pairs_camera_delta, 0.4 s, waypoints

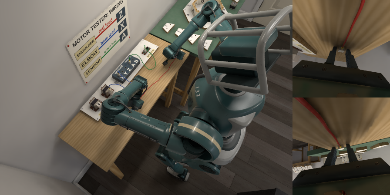R 224 -300 1289, 45 -23 87, -81 -52 28, 32. L -109 97 1072, -37 83 42, 81 51 -29, 29. Base. Camera 1007, 0 -48 -88

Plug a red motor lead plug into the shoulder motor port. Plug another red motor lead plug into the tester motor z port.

R: position x=+0 y=+0 z=+0 grip=-32 | L: position x=+0 y=+0 z=+0 grip=-29 | base forward=+0 left=+0 turn_left=+0.0
